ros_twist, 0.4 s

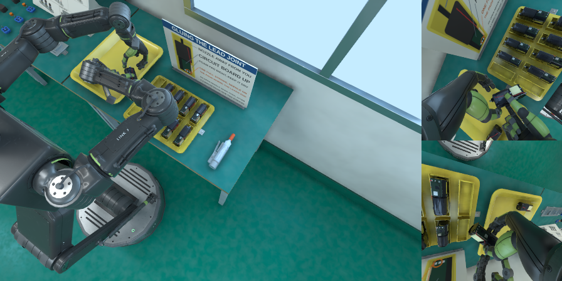R 471 37 933, 83 -17 -52, -35 57 -74, 27, tips 15 24 124, 24 66 126, 6 66 125, -10 42 56, -22 42 51. L 512 40 969, -52 26 -81, -74 34 59, 48, tips 15 -15 124, 24 -78 125, 6 -78 125, -10 -41 61, -22 -40 55. Base. Camera 145 -580 1797, 30 20 -93, 55 -84 0

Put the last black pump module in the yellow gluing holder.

right_twist: {linear: {x: 0.028, y: -0.029, z: -0.040}, angular: {x: 0.47, y: 0.44, z: -0.49}}
right_gripper: {position: 0.012}
right_thumb: {thumb_x: 0.000, thumb_y: 0.000, thumb_z: 0.000}
right_index: {index_x: 0.000, index_y: 0.000, index_z: 0.000}
right_middle: {middle_x: 0.000, middle_y: 0.000, middle_z: 0.000}
right_ring: {ring_x: 0.000, ring_y: 0.000, ring_z: 0.000}
right_little: {little_x: 0.000, little_y: 0.000, little_z: 0.000}
left_twist: {linear: {x: -0.040, y: 0.173, z: 0.005}, angular: {x: -0.35, y: -0.29, z: 0.30}}
left_gripper: {position: 0.048}
left_thumb: {thumb_x: 0.000, thumb_y: 0.000, thumb_z: 0.000}
left_index: {index_x: 0.000, index_y: 0.000, index_z: 0.000}
left_middle: {middle_x: 0.000, middle_y: 0.000, middle_z: 0.000}
left_ring: {ring_x: 0.000, ring_y: 0.000, ring_z: 0.007}
left_little: {little_x: 0.002, little_y: 0.003, little_z: 0.009}
cmd_vel: {linear: {x: 0.000, y: 0.000}, angular: {z: 0.000}}
